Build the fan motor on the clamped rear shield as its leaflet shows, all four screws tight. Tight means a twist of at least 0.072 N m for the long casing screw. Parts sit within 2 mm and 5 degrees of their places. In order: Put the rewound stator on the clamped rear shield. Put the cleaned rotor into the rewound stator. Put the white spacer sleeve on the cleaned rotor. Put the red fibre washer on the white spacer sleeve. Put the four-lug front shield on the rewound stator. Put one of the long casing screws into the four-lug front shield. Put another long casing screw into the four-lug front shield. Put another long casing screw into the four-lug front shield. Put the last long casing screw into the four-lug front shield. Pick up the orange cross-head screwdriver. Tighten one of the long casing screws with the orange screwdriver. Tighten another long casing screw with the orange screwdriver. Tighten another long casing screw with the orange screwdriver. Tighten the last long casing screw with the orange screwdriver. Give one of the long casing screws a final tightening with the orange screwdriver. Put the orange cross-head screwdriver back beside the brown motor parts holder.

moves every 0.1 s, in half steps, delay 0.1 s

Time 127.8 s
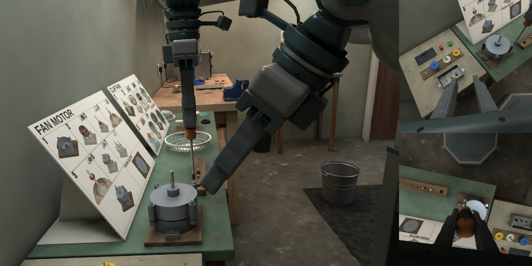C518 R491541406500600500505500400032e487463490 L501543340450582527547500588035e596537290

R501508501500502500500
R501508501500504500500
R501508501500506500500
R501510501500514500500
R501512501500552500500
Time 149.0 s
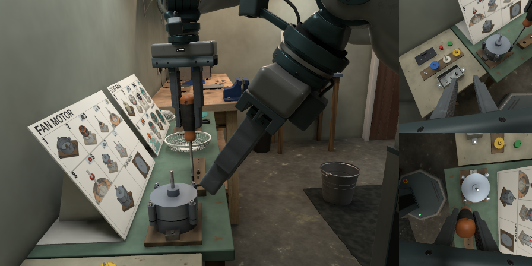C518 R491543406500600500401500515032e488469491 L501543340450582527547500588035e596537290

R501498501500350500500
R503498503500350500500
R503498503500350500500
R503498503500350500500e497478497
R503498503500350500500
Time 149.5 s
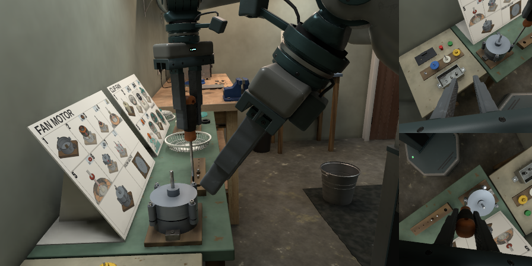C518 R491543406500600500438500421032e487466490 L501543340450582527547500588035e596537290

R501498501500350500500
R503498500500350500500
R503498503500350500500
R503500503500364500500
R503506503500410500500
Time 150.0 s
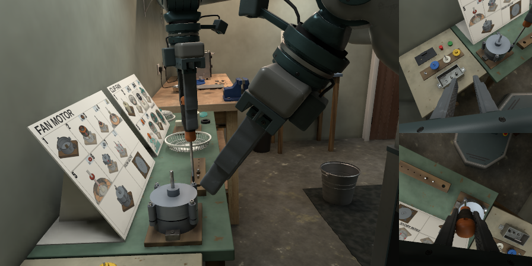C518 R491543406500600500538500407032e487462490 L501543340450582527547500588035e596537290

R501510501500472500500
R501508501500544500500
R503504503500600500500e501512499
R503504503500634500500
R503504503500648500500
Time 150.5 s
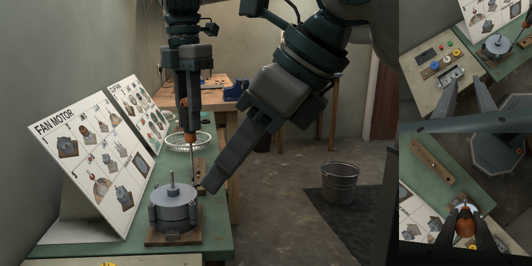C518 R491544406500600500551500414032e487462490 L501543340450582527547500588035e596537290

R501504501500652500500
R501504501500652500500e501520501
R501504501500652500500
R503504503500652500500
R503504503500654500500
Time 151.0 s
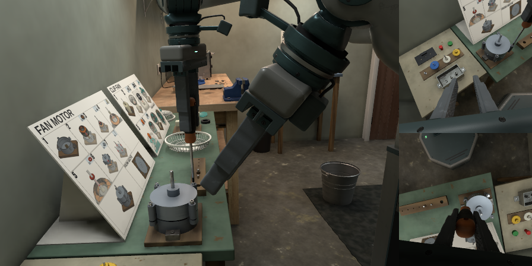C518 R491544406500600500452500412032e487465490 L501543340450582527547500588035e597537290

R501504504499654501500
R501504504499654501500
R501504504499652501500e504524504
R501504504499652499500
R500504503500652500500
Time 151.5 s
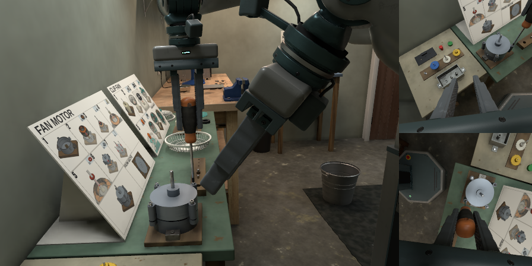C518 R491544406500600500400500499032e488470490 L501543340450582527547500588035e596537290

R503504503500654500500
R503504503500654500500
R503504503500654500500
R503504503499652501500e506526503
R503504503500652500500
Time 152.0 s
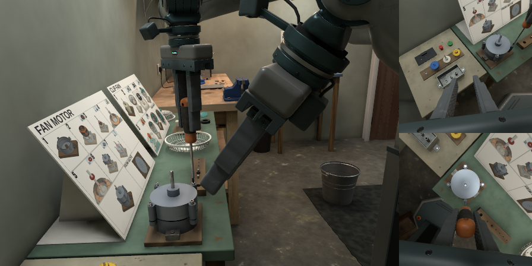C518 R491544406500600500450499587032e489475491 L501543340450582527547500588035e596538290

R503504503500652500500
R503504503500654500500
R503504503500654500500
R503504503499644501500
R503504503500602500500
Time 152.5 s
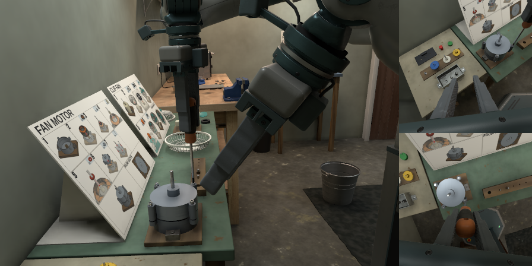C518 R491544406500600500551500586032e490480490 L501543340450582527547500588035e596538290

hold
hold
hold
hold
R501502504
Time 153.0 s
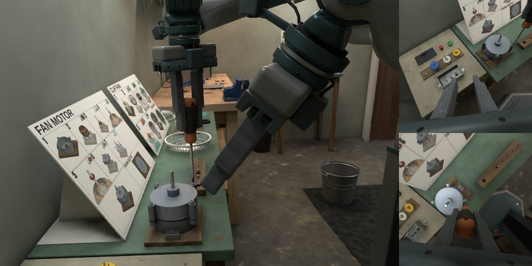C518 R491544406500600500583500556032e491483490 L501543340450582527547500588035e596538290

R501496504500496500500
R501488504500484500500
R503488503500444500500
R501488501500402500500e493470501
R501494501500368500500e491464502
R501496501500356500500
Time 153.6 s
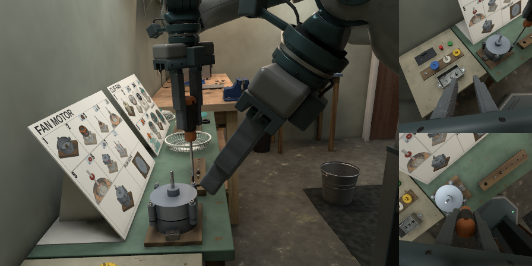C518 R491543406500600501567500574032e490481491 L501543340450582527547500588035e596538290

R501498501500352500500
R501498501499350499500
R501498501499350499500
R501498501499350499500
R503498503499350501500
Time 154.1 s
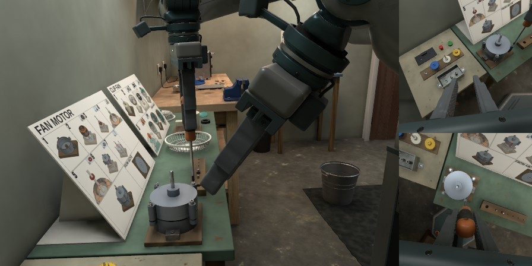C518 R491543406500600500470500596032e489475491 L501543340450582527547500588035e596537290

R503498503499350501500
R503498503500350500500
R501498501500350500500e496476498
R503498500500350500500
R503498500500350500500
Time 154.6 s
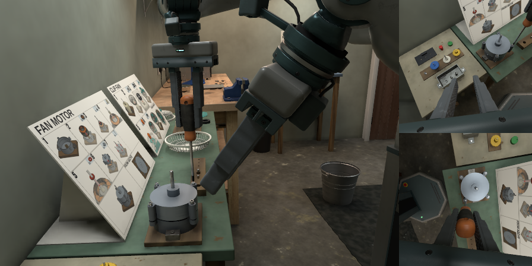C518 R491543406500600500402500521032e488471491 L501543340450582527547500588035e596537290

R504498502500350500500
R503498503500350500500
R501498501500350500500
R503498503500350500500e496474496
R503500503500350500500
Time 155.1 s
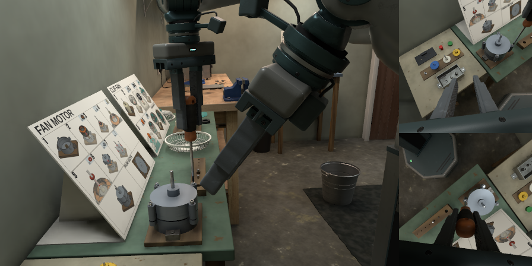C518 R491543406500600500433500425032e487467491 L501543340450582527547500588035e596537290

R503498503500350500500
R501498501500350500500
R501498501500350500500
R503500503500354500500
R503504503501394501500
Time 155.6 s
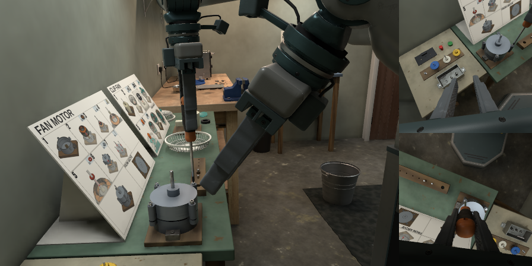C518 R491543406500600500532500405032e487463490 L501543340450582527547500588035e596538290

R503508503501450501500
R501508501500526500500
R501506501500586500500
R501504501500626500500e501514501
R501504501500644500500
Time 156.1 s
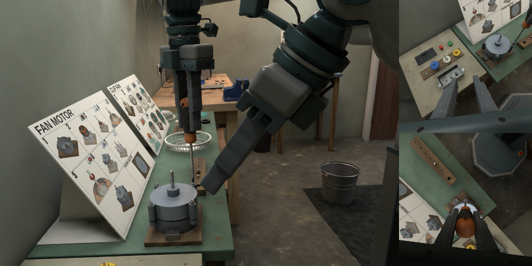C518 R491544406500600500556500417032e487463490 L501543340450582527547500588035e596538290

R501504501500650500500
R503504503500652500500
R503504503500654500500
R503504503500654500500
R501504504500654500500
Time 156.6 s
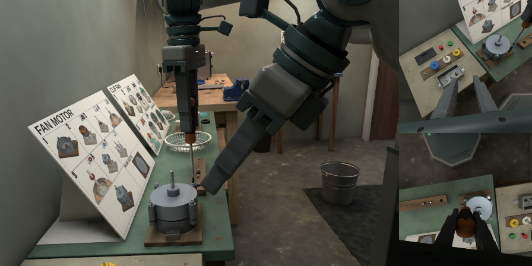C518 R491544406500600500458500409032e487467490 L501543340450582527547500588035e596537290

R501504504500652500500e504524504
R501504504500652500500
R501504504500654500500
R503504503500654500500
R503504503500654500500
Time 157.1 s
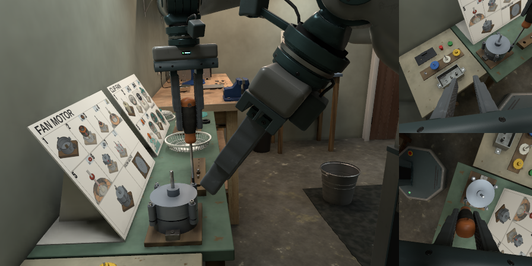C518 R491544406500600500400500492032e488471490 L501543340450582527547500588035e596537290

R503504503500652500500e504524502
R503504503500652500500
R503504503500652500500
R503504503500654500500
R503504503500654500500
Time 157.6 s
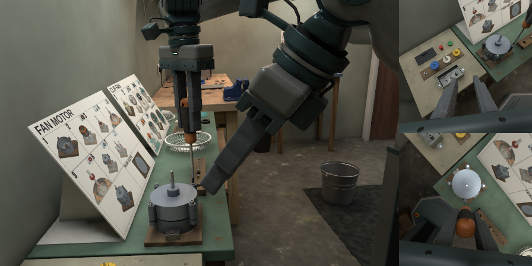C518 R491544406500600500445500583032e489476491 L501543340450582527547500588035e596538290

R503504503499654501500
R503504503499652501500
R503504503500652500500
R503504503500650500500e508530500
R503504503500616500500
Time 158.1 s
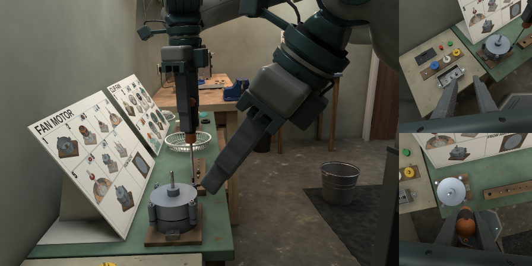C518 R491544406500600500546500589032e490482491 L501543340450582527547500588035e596538290

R503504503500570500500
hold
hold
hold
hold
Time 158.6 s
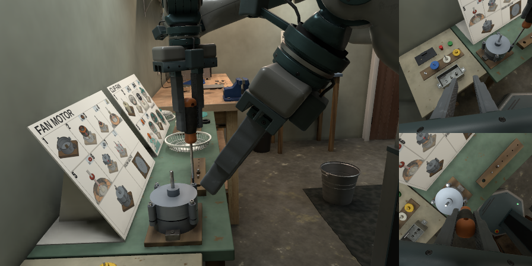C518 R491544406500600500583500555032e491485490 L501543340450582527547500588035e596537290

R503496503500494500500
R501488501500478500500
R501486501500440500500
R500484497500402500500
R500486492500372500500
R497488484500360500500
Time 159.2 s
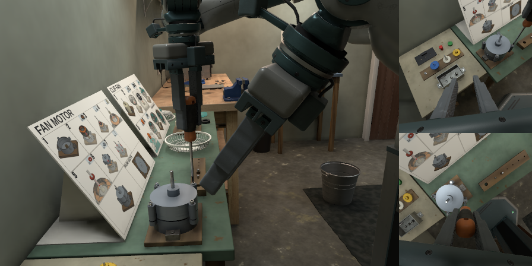C518 R491543406500600500566500575032e490482490 L501543340450582527547500588035e596537290

R493488474500356500500
R490490466500356500500
R489490456500356500500
R487494450499356499500
R483494448497356500500
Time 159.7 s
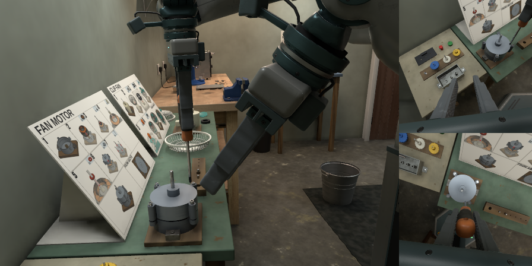C518 R489541400500600501473499596032e488476485 L501543340450582527547500588035e596537290

R478496452499358501500
R472498458499360501500
R468498462499362501500
R462498470500362500500
R456498475500364500500
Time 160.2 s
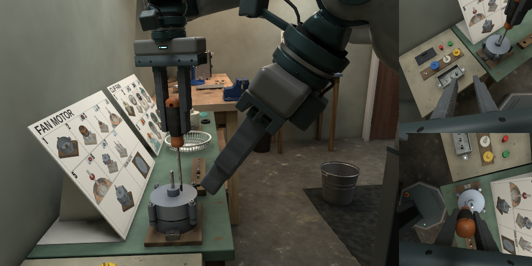C518 R484541390500600500404500529032e487472475 L501543340450582527547500588035e596537290

R453500484499366501500
R454502485499368501500
R458502489499366501500
R461500492499364501500
R468500494500362500500
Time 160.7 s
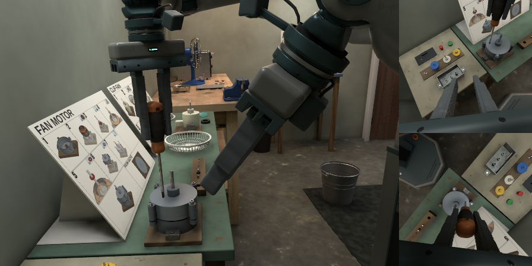C518 R475541386500600500420500440032e486468470 L501543340450582527547500588035e596537290

R475500496500360500500
R485502498501374501500
R492504500500416503500
R499508501500460503500
R500510503500490500500
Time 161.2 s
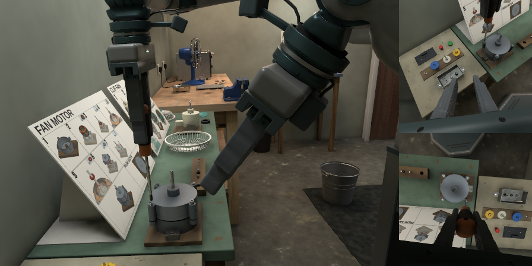C518 R469542385500600500497500400032e486466468 L501543340450582527547500588035e596537290

R503510503500520500500
R501506501500564500500
R501502501500606500500
R501502501499634499500
R501502504499646499500
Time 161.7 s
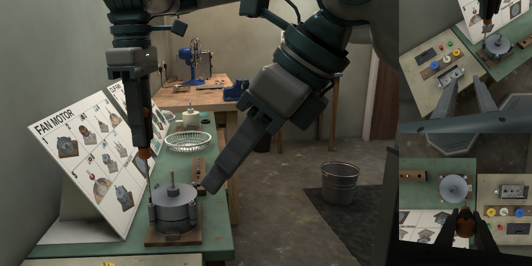C518 R469543384499600500476500403032e486467467 L501543340450582527547500588035e596537290

R501502504497650500500
R501502504499650501500
R503502503499650501500
R503502503500650500500
R503502503500652500500
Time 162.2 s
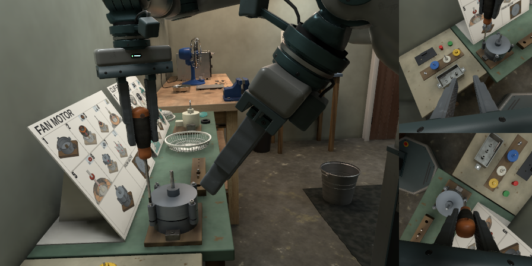C518 R469543385500600500404500470032e486470468 L501543340450582527547500588035e596537290

R503502503500652500500
R501502504497650500500
R501502504497650500500
R501502504497650500500e503516503
R503502503500652500500
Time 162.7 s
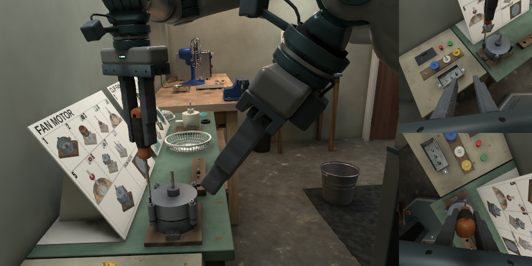C518 R469543385500600500427500568032e487474468 L501543340450582527547500588035e596537290

R503502503500650500500
R503502503500650500500
R503502503500650500500
R503502503499652501500
R503502503499652501500
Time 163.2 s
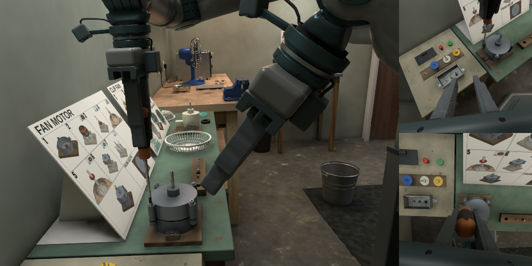C518 R469543385500600500522500597032e488477468 L501543340450582527547500588035e596537290

R503502503499650501500
R503502503499634499500
R503502503499590499500
hold
R503502503500516500500
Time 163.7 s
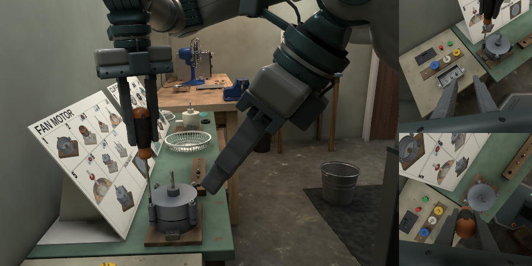C518 R469543385500600500593500538032e489481467 L501543340450582527547500588035e596537290

hold
hold
R503494503500496500500
R503488503500482500500
R501486504500444500500
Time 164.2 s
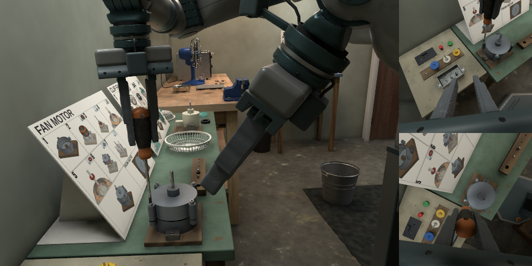C518 R469543385500600500595500532032e489482467 L501543340450582527547500588035e596537290

R501490504500402500500
R503494503500370500500
R501496501500356500500
R501498501499350499500
R501498501499350499500
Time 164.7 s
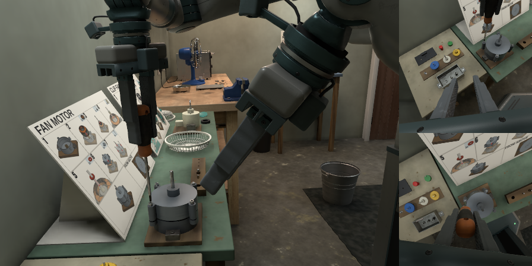C518 R469542385500600501548500588032e488478468 L501543340450582527547500588035e596537290

R500498503500350500500
R503498503499350501500
R503498503499350501500
R503496503500350500500
R501496501500350500500
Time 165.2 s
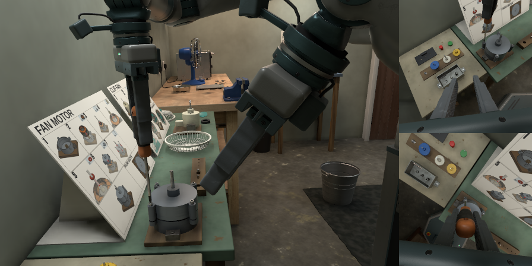C518 R469542385500600500447500585032e487474468 L501543340450582527547500588035e596537290

R501498501500350500500
R501498501500350500500
R503498503500350500500
R503498503500350500500
R503498503500350500500
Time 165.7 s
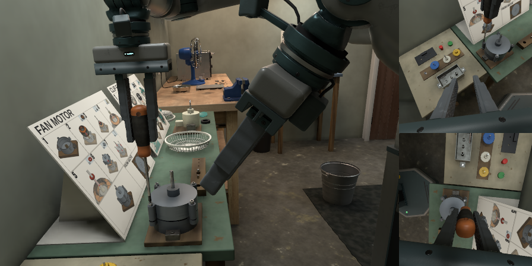C518 R469542385500600500400500496032e486470468 L501543340450582527547500588035e596537290

R503498503500350500500
R503498503500350500500
R503498503500350500500
R503498503500350500500
R503498503500350500500
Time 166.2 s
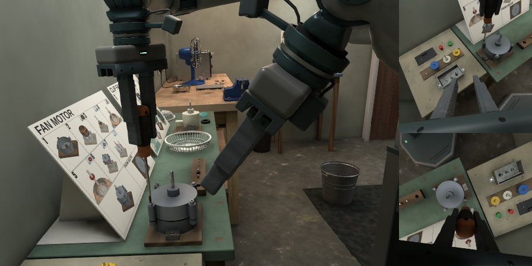C518 R469542385500600500455500411032e486467468 L501543340450582527547500588035e596537290

R503498503500350500500
R501498501500354500500
R501502501501394501500
R503508503501450501500
R501508504501526501500
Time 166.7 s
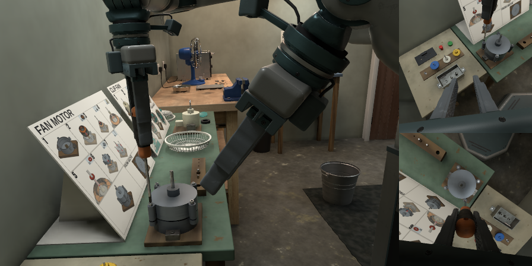C518 R469543384500600500546500411032e486466468 L501543340450582527547500588035e596537290

R501506504500586500500
R501502504499626499500
R501502504499644499500
R503502503500650500500
R503504503500652500500
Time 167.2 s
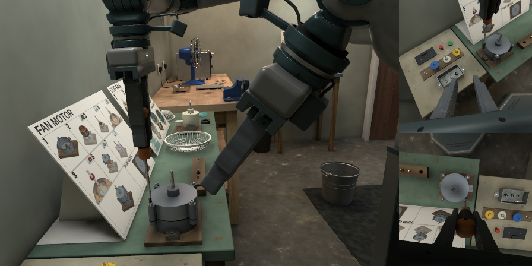C518 R469543385500600500483500402032e486467468 L501543340450582527547500588035e596537290

R503504503500652500500
R503504503500654500500
R501504504500654500500
R501504504500654500500
R501504504500652500500
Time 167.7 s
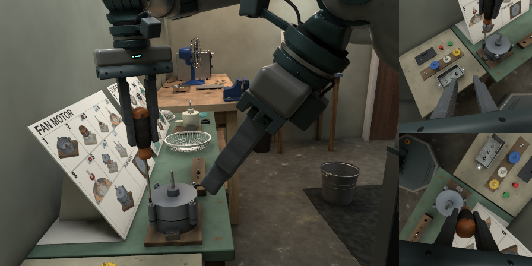C518 R469543385500600500405500467032e486470468 L501543340450582527547500588035e596537290

R503504503499652501500
R503504503499652501500
R503504503500652500500
R501502504500652500500
R501504504500652500500
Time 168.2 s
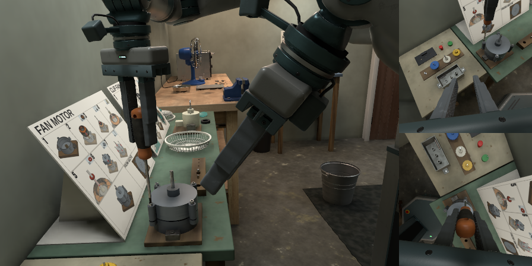C518 R469543385500600500425500566032e487473468 L501543340450582527547500588035e596537290

R503504503499652501500
R503502503499654501500
R503502503499654501500
R503504503500654500500
R503504503499652499500
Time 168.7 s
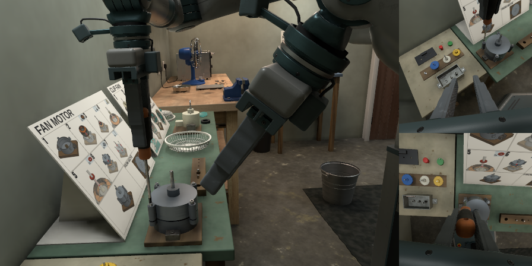C518 R469543385499600500522500598032e488477468 L501543340450582527547500588035e596537290

R503504503499652499500
R503504503499650501500
R503504503500614500500
R503504503500568500500
hold
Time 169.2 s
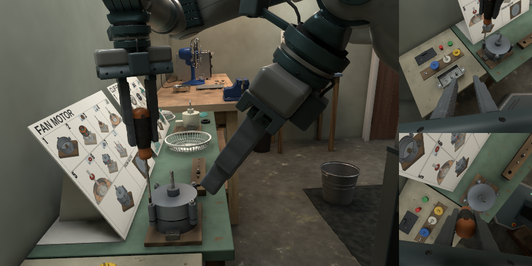C518 R469544385500600500593500538032e489482467 L501543340450582527547500588035e596537290

hold
hold
hold
R503496503500496500500
R503488503500482500500
R503488503500444500500
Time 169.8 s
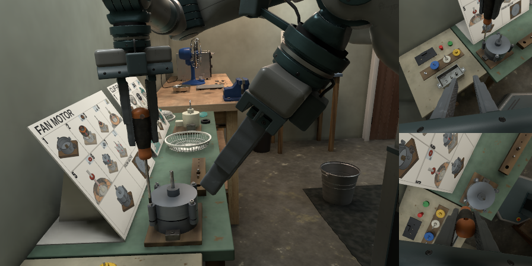C518 R469544385500600500595500532032e489483467 L501543340450582527547500588035e596537290

R501488504499402499500
R503494503499370499500
R503496503500356500500
R501496501499350501500
R501498501499350501500
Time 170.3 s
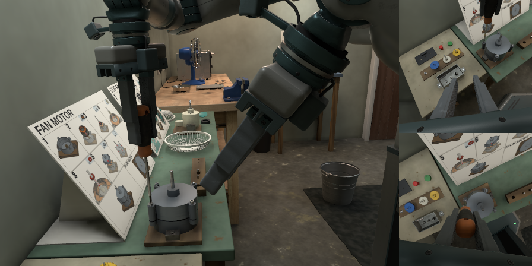C518 R469542385500600500548500588032e488479468 L501543340450582527547500588035e596537290

R501498501500350500500
R500498503500350500500
R501498501500350500500
R503498503500350500500
R503498503500350500500
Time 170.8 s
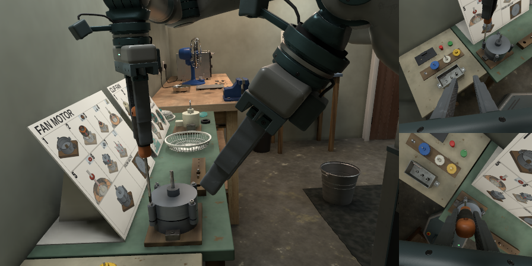C518 R469542385500600500447500585032e487474468 L501543340450582527547500588035e596537290

R503498503500350500500
R503498503499350499500
R501496501499350499500
R501498501500350500500
R503498503500350500500
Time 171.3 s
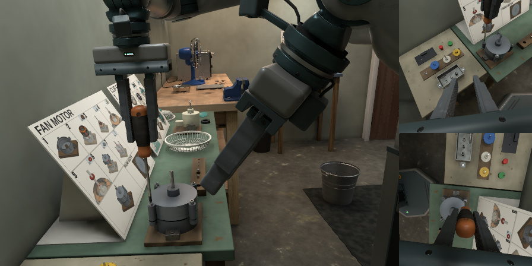C518 R469542385500600500400500496032e487471468 L501543340450582527547500588035e596537290

R503498503500350500500
R503498503500350500500
R503498503500350500500
R503498503500350500500
R503498503500350500500
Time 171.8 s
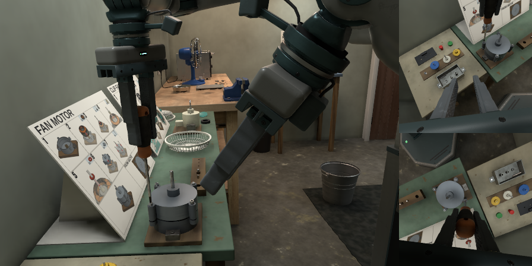C518 R469543385500600500454500411032e486468468 L501543340450582527547500588035e596537290

R503498503500350500500
R503498503500354500500
R503502503500394500500
R501508504500450500500
R501508504500526500500
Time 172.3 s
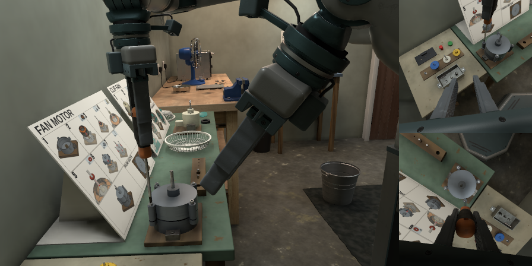C518 R469543385500600500546500411032e486466468 L501543340450582527547500588035e596537290

R503506503500586500500
R503504503500626500500
R501504501500644500500
R501504501500650500500
R500504503500652500500
